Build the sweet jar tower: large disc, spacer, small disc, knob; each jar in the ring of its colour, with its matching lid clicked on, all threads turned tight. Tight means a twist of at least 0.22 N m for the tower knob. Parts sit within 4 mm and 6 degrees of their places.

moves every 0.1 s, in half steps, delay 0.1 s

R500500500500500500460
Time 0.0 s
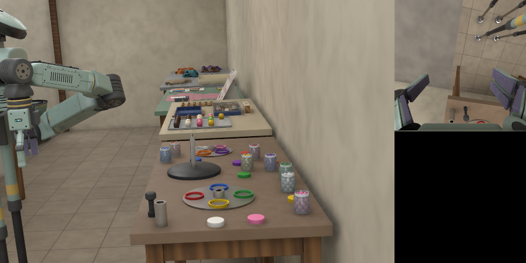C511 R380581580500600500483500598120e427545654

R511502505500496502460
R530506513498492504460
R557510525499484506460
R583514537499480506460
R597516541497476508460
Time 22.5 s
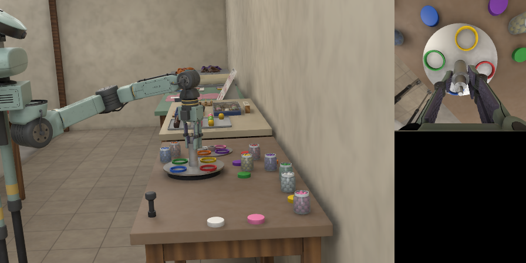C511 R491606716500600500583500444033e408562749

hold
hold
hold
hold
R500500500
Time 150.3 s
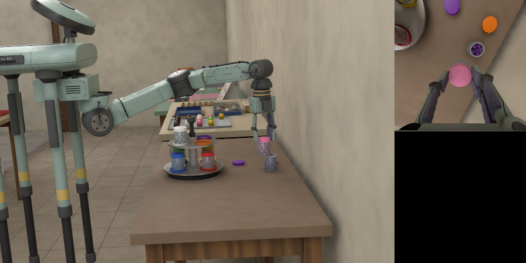C511 R556597699501600500594499534048e481550749

R450464590e451474582
R443464583e447476577
R434462574e440476573
R425462565e435474568
R416460554e431474564
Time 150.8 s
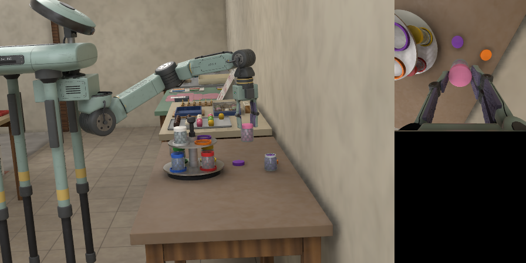C511 R542588722501600500594499534048e467543771

R410462543500502502500e437490562
R405462529e442504557
R400464520e439500549
R398464508e438488539
R395464500e437482534
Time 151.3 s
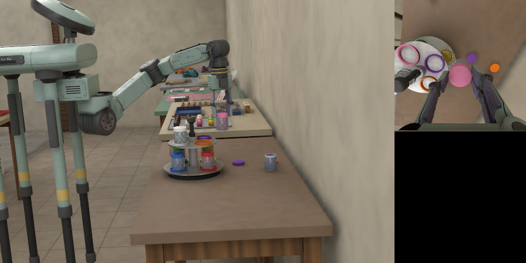C511 R518578732501600500594499533048e449541787

R398470490e443484527
R397474482e444484521
R398480476e450488518
R404492475e455492515
R429522478e470504516
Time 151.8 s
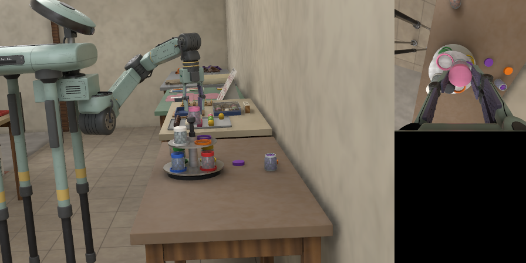C511 R491571730501600501594498533048e433536794

R458546485e486516516
R481544492e497518512
R494528497e501514508
R500512498e500506502
hold
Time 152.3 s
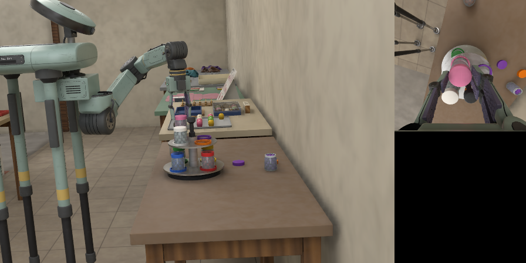C511 R480579726500600500594500533048e429539798

hold
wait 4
R500500500
R500502498
hold
hold
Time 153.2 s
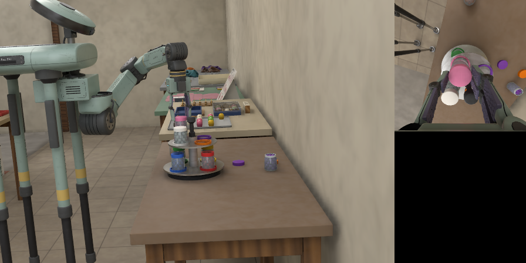C511 R480580726500600500594500533048e429539798

hold
R502512498
R504526498
R502530498
R500526498
hold
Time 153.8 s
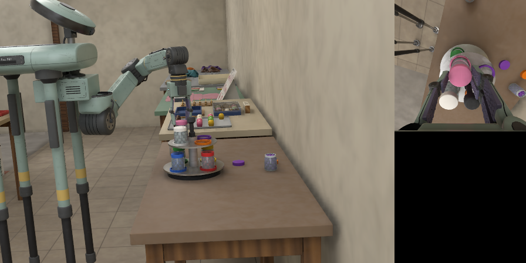C511 R481584726500600500594500533048e430541798

R500504500
hold
hold
R500502500500500500515
hold
hold
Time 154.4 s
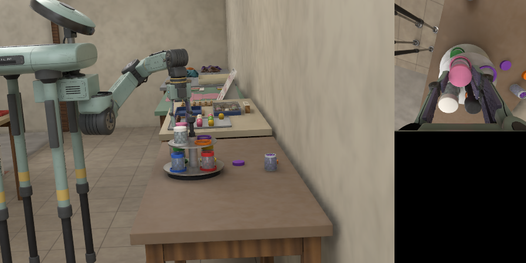C511 R480586725501600500594499533049e430542799

hold
R500500500
hold
R500490500
R500472500e495484495
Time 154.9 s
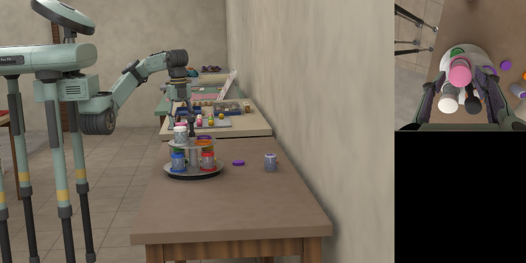C511 R480586725501600500594499533063e430542799

R502444502e495474489
R507418505e498468484
R518420514e504474483
R535450524e509488489
R552494534e516508496
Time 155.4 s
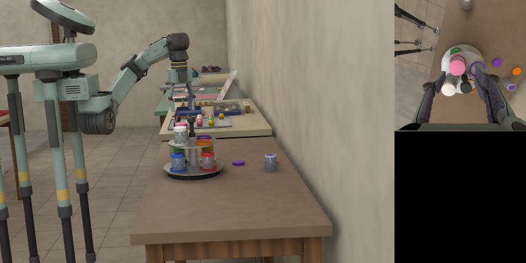C511 R483570727501600500594499533063e430536796

R571532542e525524503
R581556541500500500500e533532504
R587566536e538536502
R586570528e544536497
R587572520e547536492
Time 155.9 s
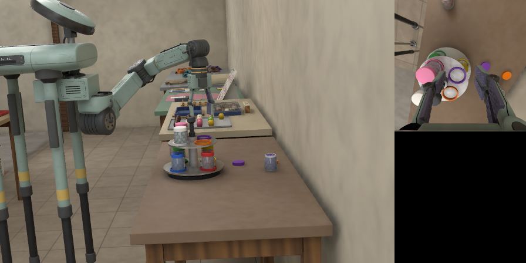C511 R503580737500600500594501533063e437542796

R584574510e549536488
R583580504e552540484
R576584497e552542482
R572590494e552544480
R567594490e548546480
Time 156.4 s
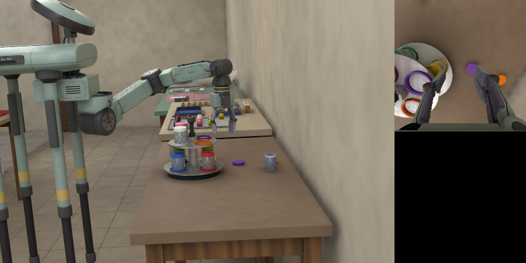C511 R524601739499600500594501533063e450552792

R559592487500500498500e544544479
R545582487
R527566491
R512542497
R504518498
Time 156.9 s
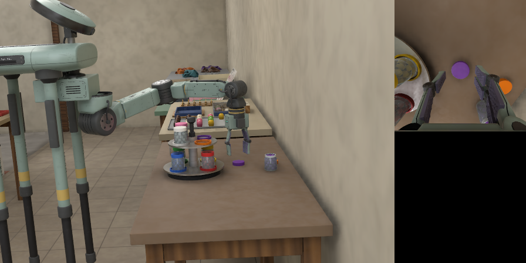C511 R535621737499600500594501533063e461563787

hold
hold
hold
R500516498
R500532496
R500538496
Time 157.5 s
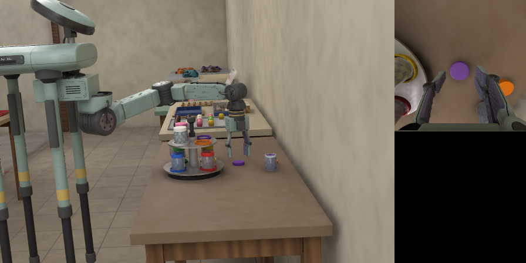C511 R536623736500600500594500533063e461565788

R500532498e500510502
R500518500
hold
hold
hold
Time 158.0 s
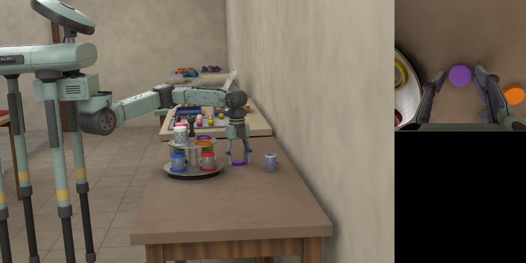C511 R535630736500600500594500533063e461567788

R500500500500500500460
R500500500500500500460
R500500500500500500460
R500500500500500500460
R500500500500500500460
R500500500500500500490
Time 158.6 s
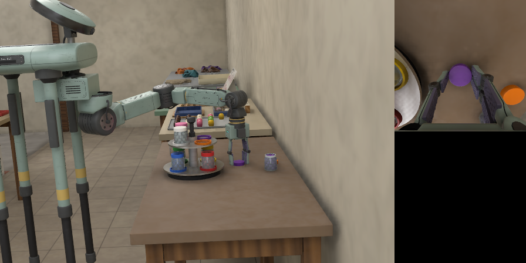C511 R535630736500600500594500533048e461567788

R502490498500500500490
R505472495500500500490
R520452484
R540436467
R559432451e553470433
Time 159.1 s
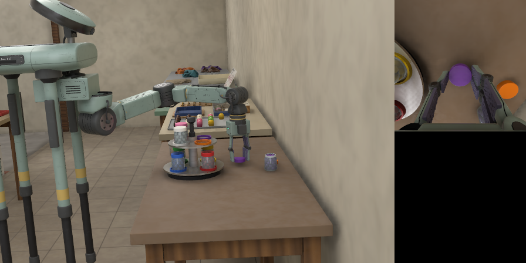C511 R537624735500600500594500533048e463565786

R571438439e559468417
R575446437e558476409
R575446437e555480401
R570456443e547486402
R562470448
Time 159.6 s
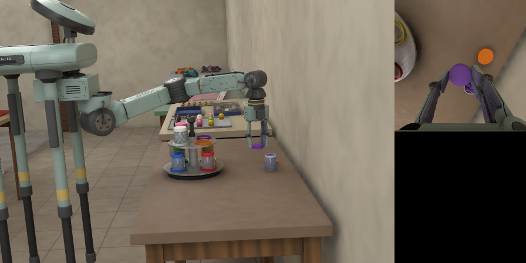C511 R555608720499600500594501533048e477559764

R544494465
R520512484
R506516499
hold
hold
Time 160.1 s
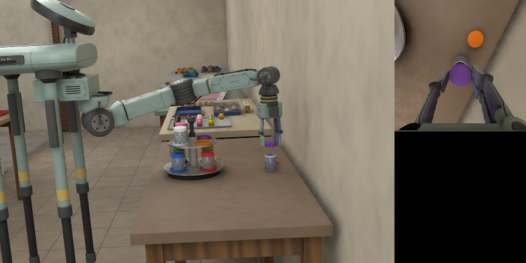C511 R564606712500600500594500533048e484559750

hold
hold
hold
R500520496
R501538494
R502548496
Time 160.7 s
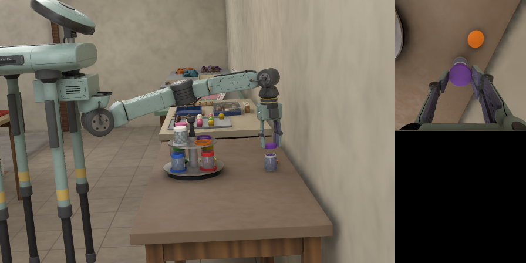C511 R564609712500600500594500533048e484560750

R500546500
R500538502e497512510
R500530500
R500522500
R500520500
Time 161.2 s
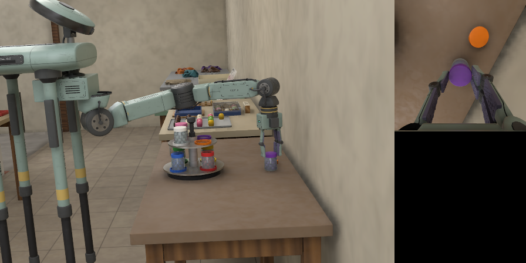C511 R565616711501600500594499533048e484564752

R500504500
R500486500
R500468500
R500456500
R500470500
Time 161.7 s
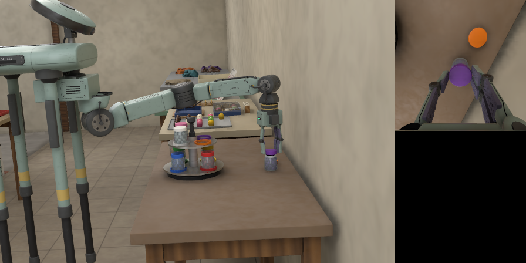C511 R565612711500600500594500533048e484563751

hold
hold
hold
R500514500
R500530500
R500536500
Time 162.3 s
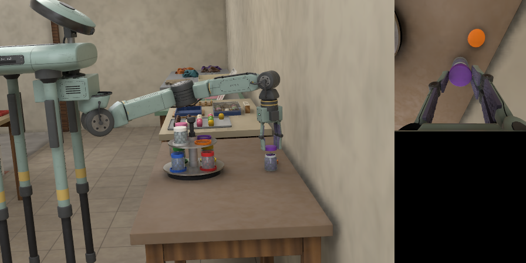C511 R565611711500600500594500533048e484562751

R500534500e497510508
R500532500
R500526500
R500528500
hold
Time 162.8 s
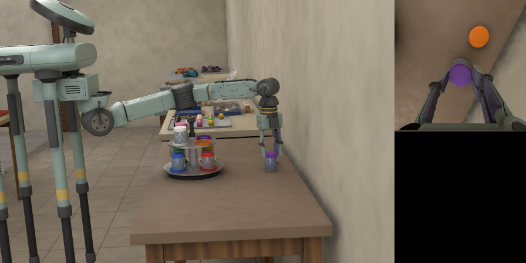C511 R565616711501600500594499533048e484564752

hold
R500512500
R500496500
R500476500
R500456500
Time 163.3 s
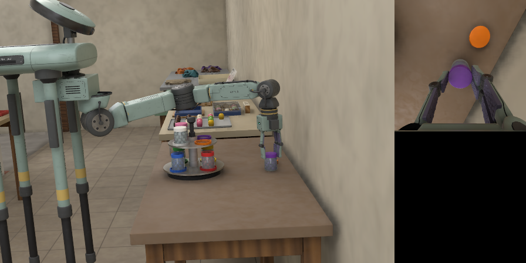C511 R565618712500600500594500533047e484565752

R500450500
R500468500
hold
hold
hold
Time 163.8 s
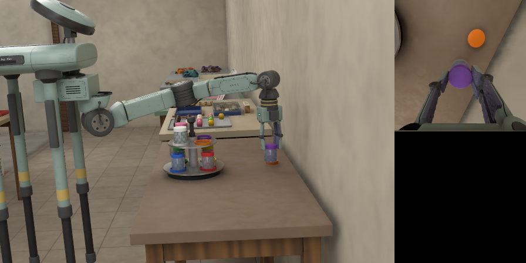C511 R565610712500600500594500533047e484561750

R486488502500508500500
R468476506500518500500e482480534
R443456515500526500500e470468556
R426444519500532502500e460468567
R416436520498534502500e456466568
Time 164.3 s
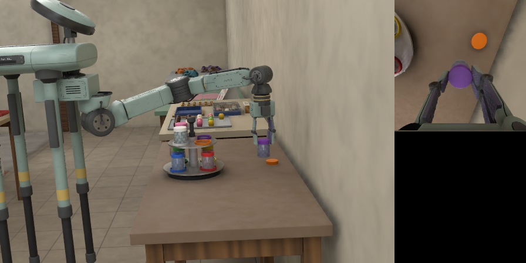C511 R556603713501600500598499519047e480558757

R414436518498534502500e453466562
R412434518500536502500e448466558
R412434520500536502500e451470550
R410434521500536502500e451472548
R412434520500536502500e453476542
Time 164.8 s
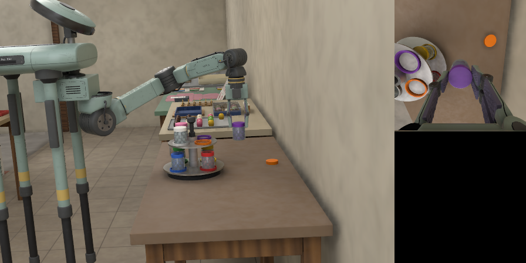C511 R533586718501600500599499487047e467549774

R412432520500536502500e452476538
R412436520500536504500e452480536
R410444519500530504500e454484536
R414462518500522502500e454492536
R429502516500512502500e460510537
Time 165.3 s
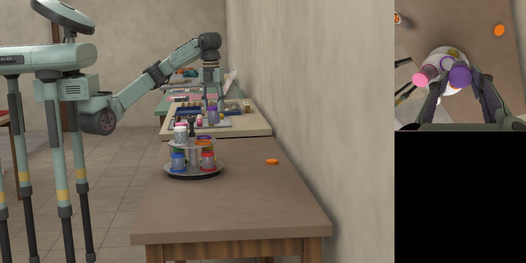C511 R510571723501600500591499459047e454543785

R453544512e474528535
R474572505e485538530
R492574501e496538521
R498560500e500532514
R500536500e497518510
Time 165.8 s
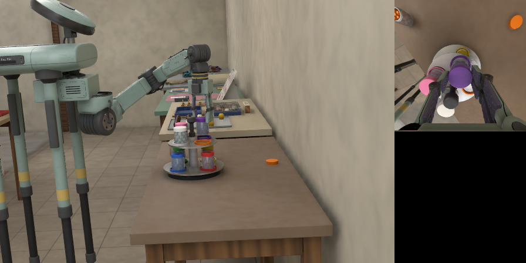C511 R501584725500600500590500456047e448549793

R500516502
hold
hold
R500504500500502500515
hold
R500502500500500500500
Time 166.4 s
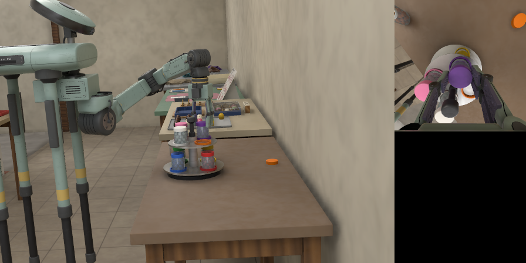C511 R501587726500600500589500455048e448552794

hold
hold
hold
R500490500
R500474500
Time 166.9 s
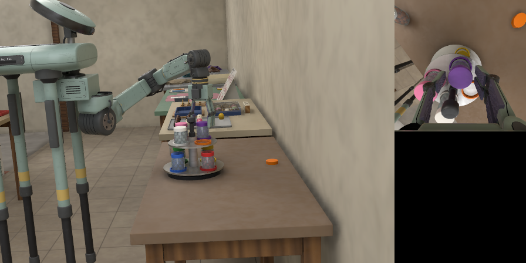C511 R501587726500600500589500455062e448552794

R502450500
R504424500e504460479
R516420502500496500500e505454475
R535442504500488500500e513464472
R557480507500480500500e523482473
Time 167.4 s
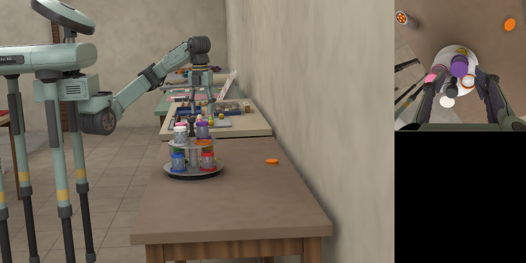C511 R502573726500600500590500456062e448545790

R574524509500472500500e529502476
R582552511500466500500e534516480
R586566512500464500500e538522479
R584570510502466498500e538524479
R582570511502466498500e540528477
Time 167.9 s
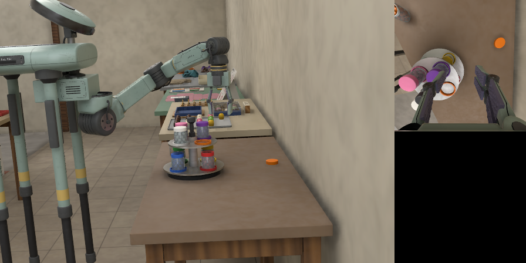C511 R521578728499600499598501480062e456545784

R584568510500466498500e539530475
R586572510500464498500e541532471
R582570511500466498500e541534469
R584570510502464498500e542534463
R586570510502464498500e541534457
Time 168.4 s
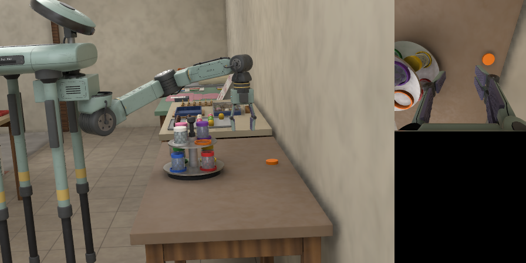C511 R543596731499600499599501511062e467553776

R582570511500466498500e543536453
R580570509500470498500
R578574509502474498500
R561568507502484498500
R537556504502492498500
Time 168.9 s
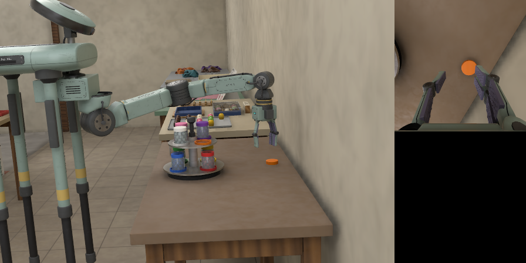C511 R564614733499600499592501539062e480563762

R514534502
R504516500
hold
hold
hold
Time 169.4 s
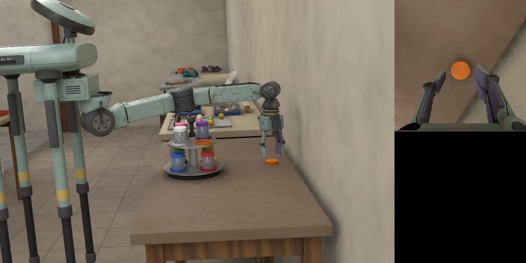C511 R569622734500600500591500542062e482568758

R502516502
R502532502
R502538500
R500532500e498510504
R500516500
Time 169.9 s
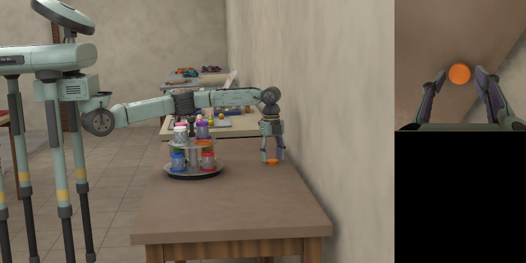C511 R569628734500600500591500542062e482571758

hold
hold
R500500500500500500460
R500500500500500500460
R500500500500500500460
R500500500500500500460
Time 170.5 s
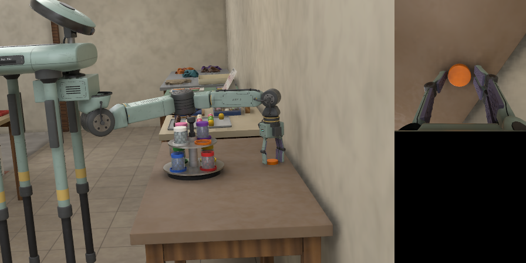C511 R569630734500600500591500542056e482571759

R500500500500500500460
R500500500500500500490
R498496500500500500490
R496482500500500500490
R489464505
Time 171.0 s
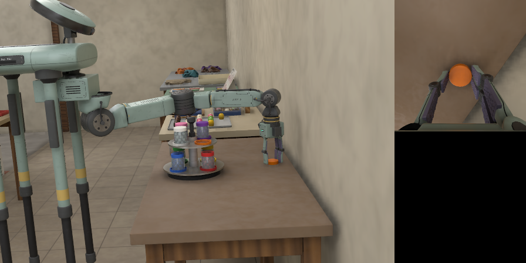C511 R569629734500600500591500542048e482571759

R464448520
R436444536e451462578
R415454546498500500500e435466596
R405470549e427474595
R402480554e418482592
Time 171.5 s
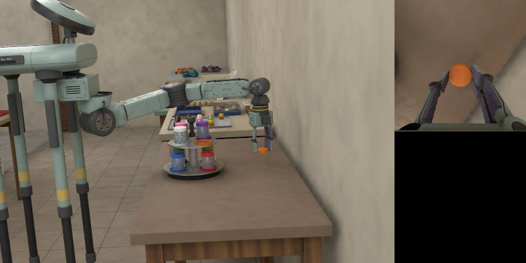C511 R557618740501600500591499542047e473564773

R402482554e421486580
R400484554e414488575
R400484554e411488567
R399484552e408488559
R401482552e406490553
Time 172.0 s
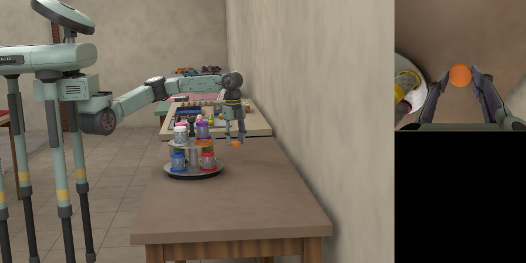C511 R531613754501600500591499542047e450559795

R400482554e401490548
R402484554e402494540
R400484554e397496534
R399482552e395498528
R400482554e392502523
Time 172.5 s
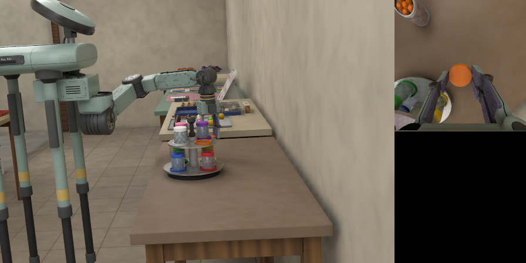C511 R506608768501600500591499542047e424557807

R401484552e391506517
R401484552e390506509
R401486552e392510503
R413494546e403512497
R428504539
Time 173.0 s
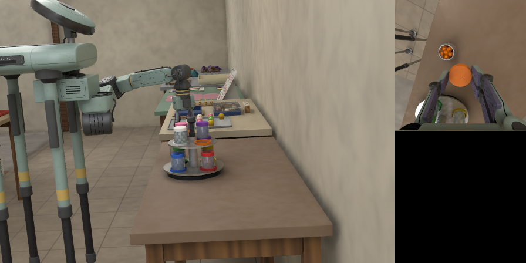C511 R479604781501600500591499542047e395559810

R456514523
R485518510
R498514502
hold
R500500500
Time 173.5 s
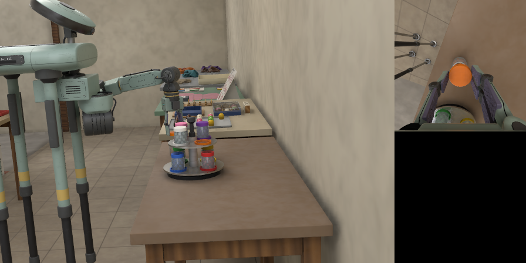C511 R469606787500600500591500542047e384563810

hold
hold
R500518496
R499538492
R499546494e494518503
R500542498
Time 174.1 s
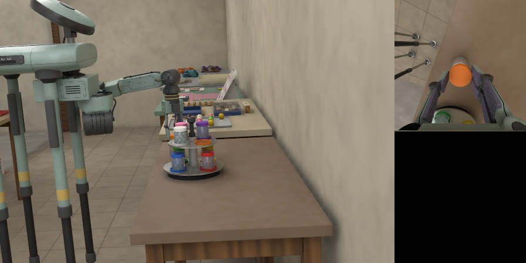C511 R469610786500600500591500542047e384565810

R498536500
R500530500
R500522500
R498518500
R498500500
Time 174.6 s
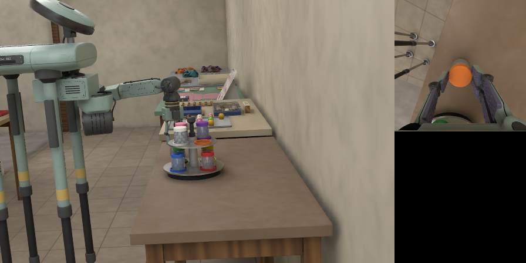C511 R469617786501600500591499542048e383568810

R498480500
R500462500
R500456500e504470496
R502472500e500476496
R500488500e500490498
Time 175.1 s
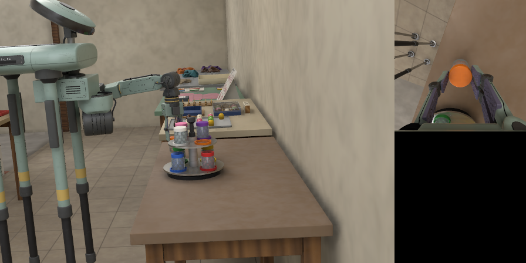C511 R469611786500600500591500542048e383565810

hold
R500498500
hold
hold
R515490492
R532476480
